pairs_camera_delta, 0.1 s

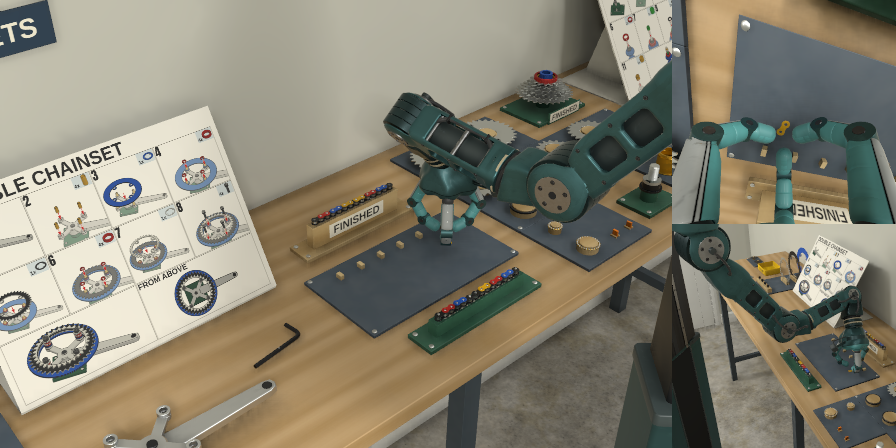R 183 16 1443, 3 83 56, -91 25 -33, 23, tips 0 -20 136, 17 10 136, -17 10 136. Base. Camera 843, -3 -83 -56

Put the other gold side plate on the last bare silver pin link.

position x=+1 y=+5 z=+3 rotation rx=+0.0 ry=-0.1 rz=+0.0 grip=+1 thumb thumb_x=+0 thumb_y=+0 thumb_z=+0 index index_x=+1 index_y=+0 index_z=-1 middle middle_x=+0 middle_y=+0 middle_z=+0 | base forward=+0 left=+0 turn_left=+0.0
